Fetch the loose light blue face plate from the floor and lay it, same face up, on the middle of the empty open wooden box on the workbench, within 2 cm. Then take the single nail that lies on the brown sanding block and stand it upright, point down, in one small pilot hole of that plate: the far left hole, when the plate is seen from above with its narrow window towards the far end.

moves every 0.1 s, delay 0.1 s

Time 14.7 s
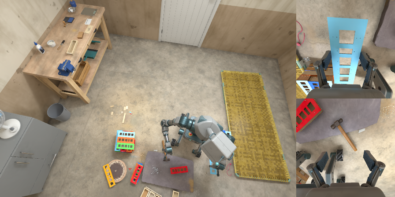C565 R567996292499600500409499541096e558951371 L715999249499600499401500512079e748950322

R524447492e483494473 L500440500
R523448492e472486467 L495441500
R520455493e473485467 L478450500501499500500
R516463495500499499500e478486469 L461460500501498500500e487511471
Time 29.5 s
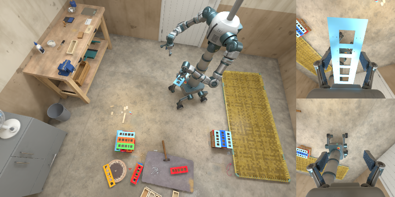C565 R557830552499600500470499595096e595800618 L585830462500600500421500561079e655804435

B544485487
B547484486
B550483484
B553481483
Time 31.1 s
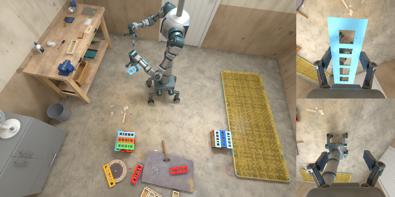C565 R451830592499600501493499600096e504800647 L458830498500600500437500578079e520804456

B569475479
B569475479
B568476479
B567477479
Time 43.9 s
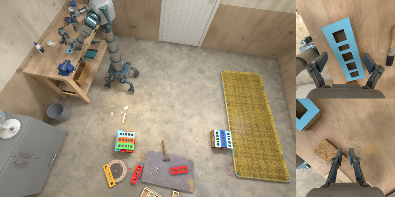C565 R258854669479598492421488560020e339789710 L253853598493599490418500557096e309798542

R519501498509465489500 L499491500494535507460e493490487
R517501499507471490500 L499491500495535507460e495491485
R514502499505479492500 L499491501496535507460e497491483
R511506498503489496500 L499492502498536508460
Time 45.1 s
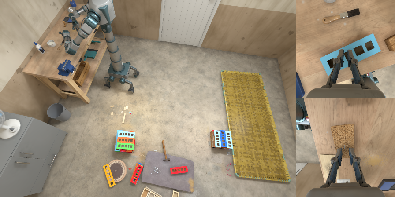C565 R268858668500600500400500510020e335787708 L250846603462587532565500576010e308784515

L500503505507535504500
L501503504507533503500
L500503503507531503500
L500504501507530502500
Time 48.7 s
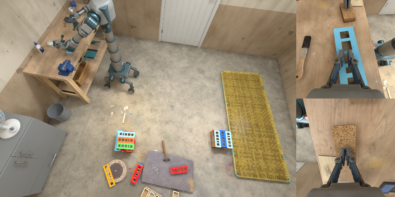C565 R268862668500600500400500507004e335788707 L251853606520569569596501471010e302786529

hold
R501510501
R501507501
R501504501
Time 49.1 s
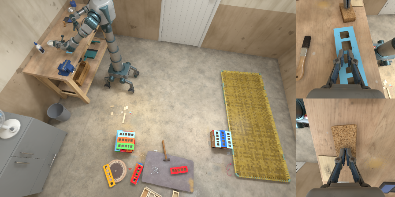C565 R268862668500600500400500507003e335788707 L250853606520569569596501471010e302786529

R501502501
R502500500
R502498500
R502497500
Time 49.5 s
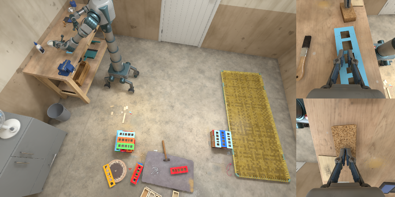C565 R268861668500600500400500506002e336788707 L250853606520569569596500471010e302786528

R502495501
R501492501
R501490500
R501493500
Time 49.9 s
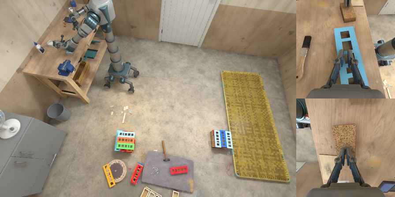C565 R268859668500600500400500506005e336787709 L250853606520570569596500471010e303786528

hold
hold
R501499500500492500515
R501500500500486501500
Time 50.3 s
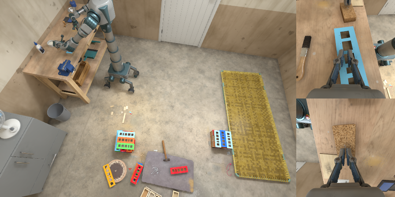C565 R268859668500600500400500502005e335787709 L250853606520569569596500471010e303786528

R501500500500490501500
R502499501
hold
hold
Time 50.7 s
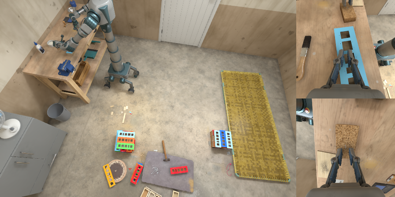C565 R268859668500600500400500493020e336786709 L250853606520569569596500471010e303786528

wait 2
R501499500500499500487
R501501499500498500500
R501502499
R501502500
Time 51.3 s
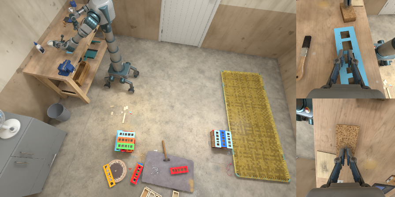C565 R268860668500600500400500491003e335787709 L250853606520570569596500471010e303786528

R501501500
R501502500
R501502500
R502502500
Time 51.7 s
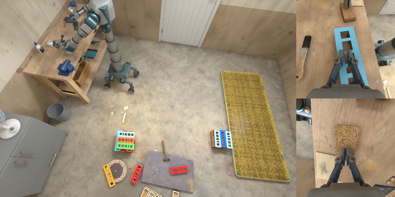C565 R268861668500600500400500491003e335787708 L250853606520570569596500471010e303786528

R502502500
R501498500
hold
hold
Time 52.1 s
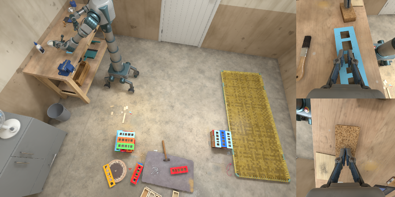C565 R268861668500600500400500491003e335787708 L250853606520569569596500471010e303786528

hold
hold
hold
R502503501
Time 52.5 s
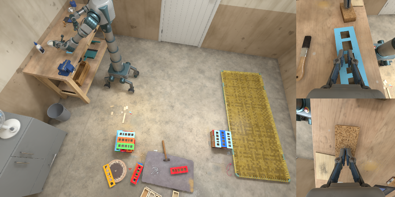C565 R268861668500600500400500491003e335787708 L250853606520569569596500471010e303786528

R502508501
R502510501
R501513501
hold
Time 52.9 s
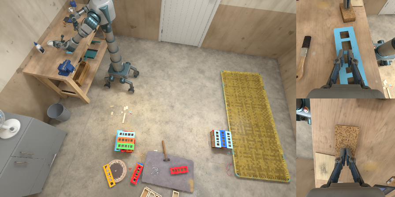C565 R268862668499600500400499491002e335787707 L251853605520569569596501471010e302786529

R501514501
hold
hold
R502511501
R502508501
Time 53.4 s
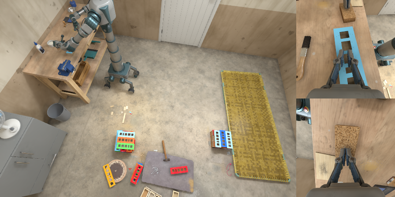C565 R268862668500600500400500491002e335787707 L251853606520569569596501471010e302786529

R502505501
R502502501
R502500501
R502498501
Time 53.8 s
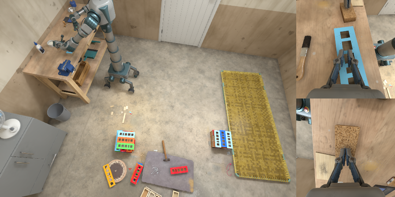C565 R268862668500600500400500491002e335787708 L250853606520569569596500471010e302786529

R502497501
R502496500
R501493500
R501490500
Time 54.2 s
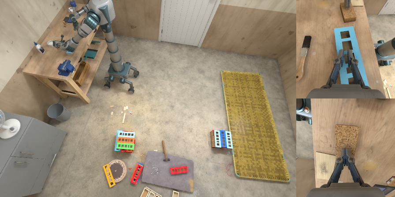C565 R268861668500600500400500491003e335787708 L250853606520570569596500471010e303786528

R501492501
hold
hold
R502499500
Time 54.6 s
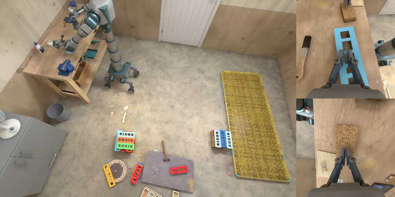C565 R268858668500600500400500491003e335786709 L250853606520569569596500471010e303786528

hold
R501498500500500500517
R501499500500494500500
R501500500500487500500
R501500500500488500500
hold
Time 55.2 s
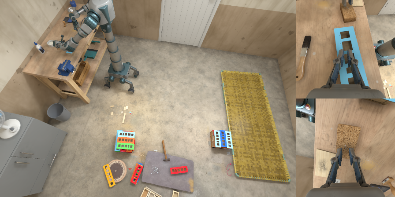C565 R268859668500600500402500479020e335786709 L250853606520569569596500471010e303786528

R501499501
hold
hold
hold
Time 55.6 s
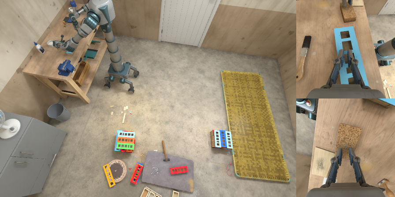C565 R268859668500600500403500477020e335786709 L250853606520569569596500471010e303786528

R501499500500500500487
R501500500
R501501499
R502502500
R502502500
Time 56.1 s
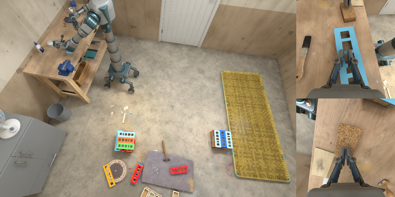C565 R268860668500600500403500477004e335786708 L250853606520569569596500471010e303786528

R501502500
R501502500
R501502500
R501502500
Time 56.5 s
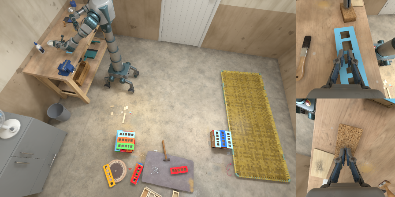C565 R268861668500600500403500477004e335787708 L250853606520569569596500471010e303786528

R501498500
hold
R501499501
hold
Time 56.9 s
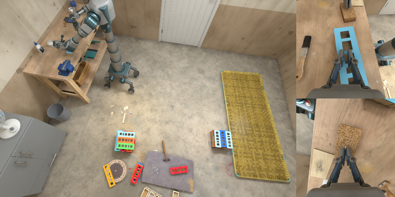C565 R268861668500600500403500477004e335787708 L250853606520569569596500471010e303786528

hold
hold
R502502500
R502506500
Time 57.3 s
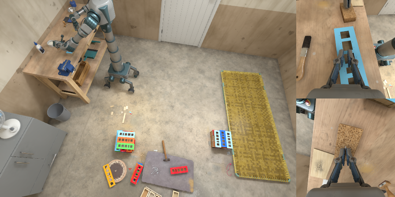C565 R268861668500600500403500477004e335787708 L250853606520569569596501471010e303786528

R502509500
R501512500500500500500
hold
hold
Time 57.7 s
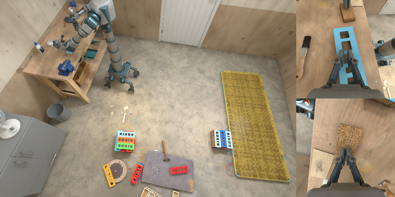C565 R268862668500600501403500477003e334787707 L251853606520569569596501471010e302786529

hold
R501510500
R501508500
R501506500
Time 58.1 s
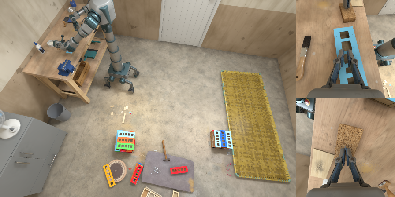C565 R268862668500600501403500477003e334787707 L250853606520569569596501471010e302786529

R502504500
R502503500
R502501500
hold
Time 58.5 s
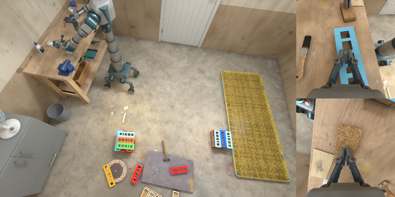C565 R268862668500600500403500477003e335787707 L250853606520570569596500471010e302786529

R501500500
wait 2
R502499500
hold
R501498500
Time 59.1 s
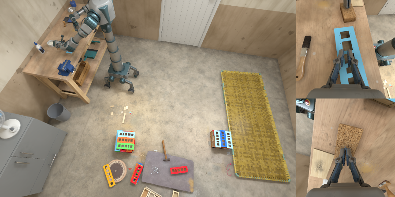C565 R268862668500600500403500477003e335787708 L250853606520569569596500471010e303786528

hold
R501497500
hold
R501497501
R501496501
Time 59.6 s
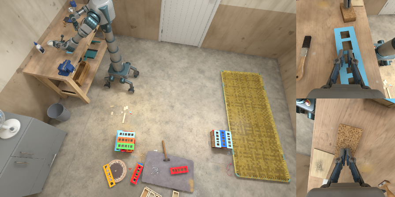C565 R268861668500600500403500477003e335787708 L250853606520569569596500471010e303786528

R501495500
R502494500
R502494500
R501494501
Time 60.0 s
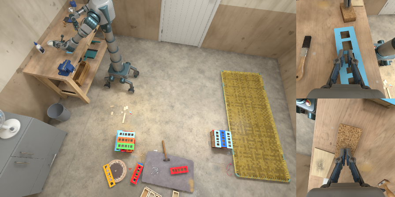C565 R268859668500600500403500477003e335786709 L250853606520569569596500471010e303786528

hold
hold
hold
R501483498
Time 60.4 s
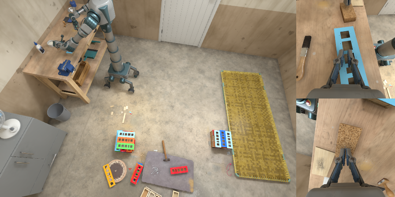C565 R268859668500600500403500477003e335786709 L250853606520569569596500471010e303786528

R502469495501498503500
R502469486505490511500
R503477476509482518500
R502486469510479522500
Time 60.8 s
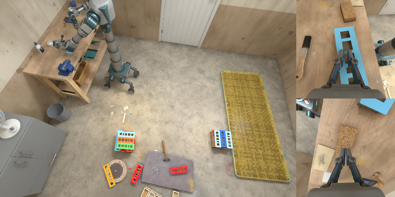C565 R268848664488599505406490467003e335783713 L250853606520569569596500471010e303786528

R502493465510479523500
R503495462510479523500
R503495462510479523500
R503495463510479523500
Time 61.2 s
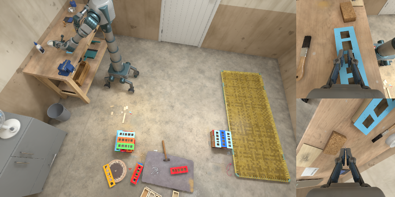C565 R269845648453588510430469436003e335786709 L250853606520569569596500471010e303786528

R503495463510478523500
R503496463510478523500
R503498462510479523500
R503499463510479523500e496508483
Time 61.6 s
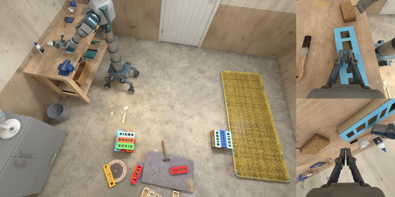C565 R270844631424565501467463413003e335790703 L250853606520569569596500471010e303786528

R504500463510479523500e496506483
R504501463510479523500
R504502463510478523500
R504503464510478523500
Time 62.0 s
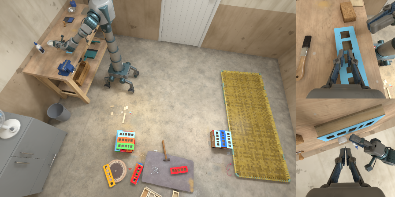C565 R271844614409536481509474404003e334794695 L250853606520569569596500471010e303786528

R503503463510479523500
R501505460509481520500e492504470
R496508460507485516500e492503463
R486512468504492509500e495504462
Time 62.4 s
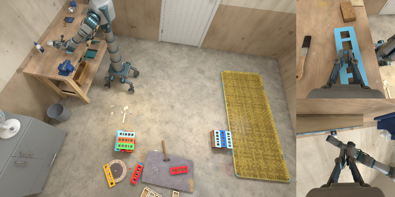C565 R272847596411511457543496410002e331796682 L250853606520570569596500471010e303786528

R479515478
R480513487
R484509494
R491504499
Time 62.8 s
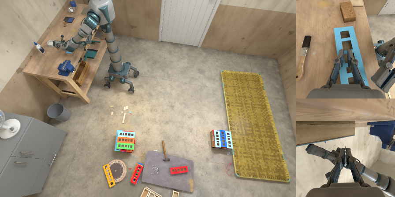C565 R264853586412507452548501412003e332798669 L250853605520569569596500471010e302786528

hold
hold
hold
hold
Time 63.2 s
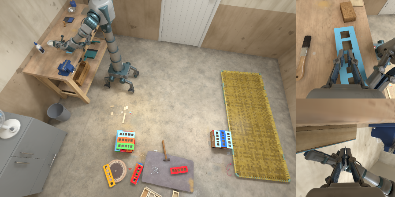C565 R262854586412508453547500412003e332798668 L250853606520569569596500471010e302786528

hold
R501499502
hold
R501498502
hold
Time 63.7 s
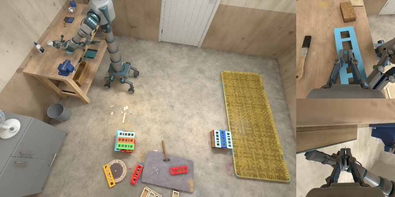C565 R262854586412508453547500412003e332798669 L250853606520569569596500471010e302786528

hold
R501503502
R501507503
R502505502
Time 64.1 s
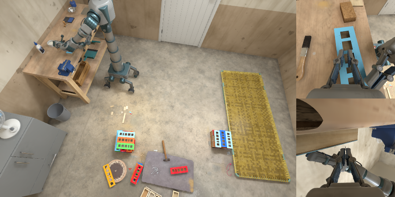C565 R262856587412508453547500412002e332799668 L250853606520569569596500471010e302786528

hold
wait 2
R501499501
hold
R501500500
